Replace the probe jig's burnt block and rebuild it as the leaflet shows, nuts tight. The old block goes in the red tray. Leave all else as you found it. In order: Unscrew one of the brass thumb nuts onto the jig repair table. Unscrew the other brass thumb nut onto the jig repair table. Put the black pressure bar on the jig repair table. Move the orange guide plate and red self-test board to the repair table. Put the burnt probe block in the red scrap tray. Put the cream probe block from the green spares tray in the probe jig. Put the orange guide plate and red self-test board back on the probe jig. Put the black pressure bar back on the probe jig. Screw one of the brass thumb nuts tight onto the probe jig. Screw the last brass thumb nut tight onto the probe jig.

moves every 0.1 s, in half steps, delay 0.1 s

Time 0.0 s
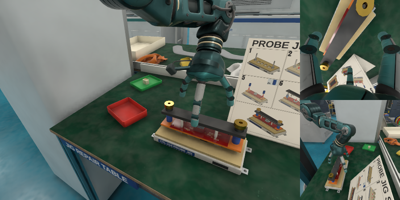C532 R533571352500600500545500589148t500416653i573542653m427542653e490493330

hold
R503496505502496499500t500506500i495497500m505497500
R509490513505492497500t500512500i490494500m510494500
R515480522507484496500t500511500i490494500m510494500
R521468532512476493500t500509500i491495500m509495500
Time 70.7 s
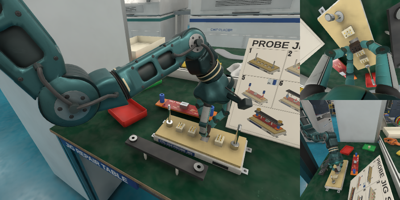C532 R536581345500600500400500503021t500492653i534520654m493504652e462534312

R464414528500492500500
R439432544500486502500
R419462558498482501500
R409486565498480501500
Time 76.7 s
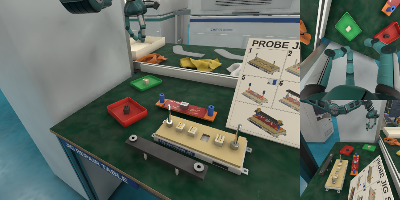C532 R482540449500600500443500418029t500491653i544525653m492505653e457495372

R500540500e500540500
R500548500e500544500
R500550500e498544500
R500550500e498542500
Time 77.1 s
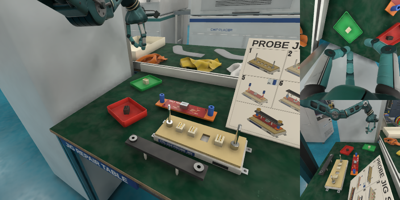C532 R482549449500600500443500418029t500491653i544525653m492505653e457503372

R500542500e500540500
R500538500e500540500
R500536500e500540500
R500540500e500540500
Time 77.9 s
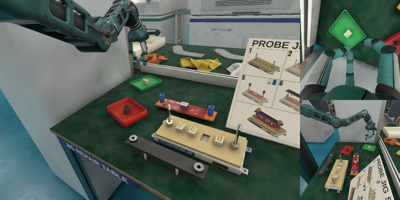C532 R482567449500600500443500418029t500491653i544525653m492505653e457520371

R500540500e500540500
R500540500e500540500
R500538498e500540500
R500538498e500538500
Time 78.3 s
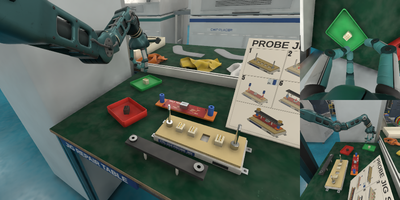C532 R482576449500600500443500418029t500491653i544525653m492505653e457529371

R500536500e500536502
R500534500e500536502
R500526500e500536502
R500514500e500524502
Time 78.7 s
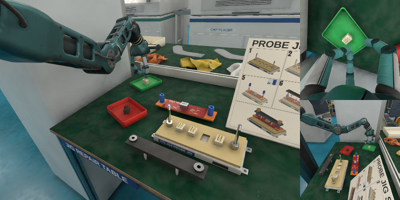C532 R482582449500600500443500418029t500491653i544525653m492505653e457537371

hold
hold
hold
hold
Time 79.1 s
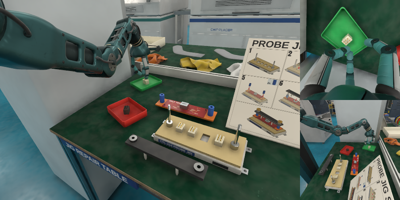C532 R482584449500600500443500418029t500491653i544525653m492505653e457540372

R501508511500490500500
R502514523500478500500
R503520530498472500500
R503526530500472500500
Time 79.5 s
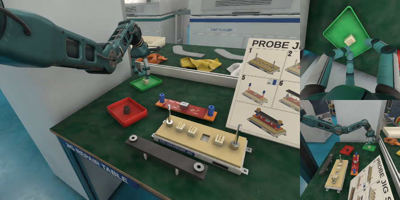C532 R482586452500600500451500413029t500491653i544525653m492505653e458538373

R502534517
R503538505502494500500
R502530499
R503518497
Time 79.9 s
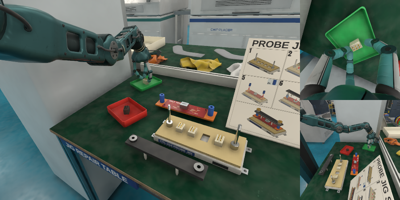C532 R483593455500600500461499408029t500491653i544525653m492505653e460532375

hold
hold
hold
Ri494496501
Ri495497501
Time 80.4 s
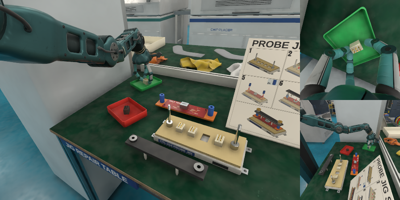C532 R483594455500600500461500408029t500491653i544525653m492505653e460533375

Ri495497501
Ri495497501
Ri494497500
Ri494497500
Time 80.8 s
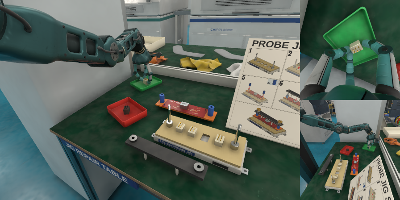C532 R483594455500600500461500408024t500491653i538522654m492505653e460533375

Ri494496500
Ri494496500m501499500
Rm502499499
Rt500501499m503498499
Rm504498499
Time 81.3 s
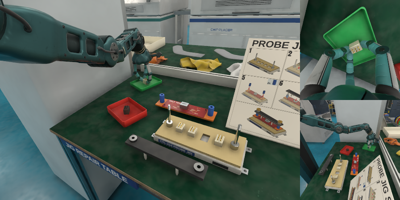C532 R483594455500600500461500408022t500491653i534520655m492505653e460533375

Rt500502499m505497499
Rm505497498
R500496500
R500484500e500484500
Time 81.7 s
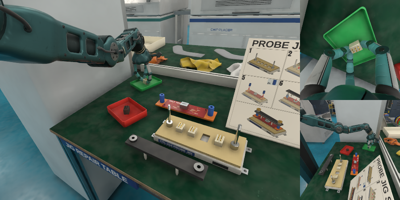C532 R483594455500600500461500408021t500491652i534520655m493504653e460533375

R500472500t500501500m499501499e500468500
R500458500m497502500e500456500
R500452498m496502500e498456500
R500442500m498501499e498456500
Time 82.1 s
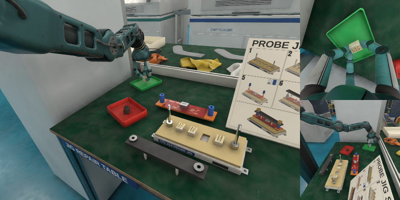C532 R483589455500600500461500408022t500491653i534520655m492505653e460527375

R500448500t500501499m501499499e498458500
R500456500m504498498e500456502
R500460500e500456502
R500460500e500458502
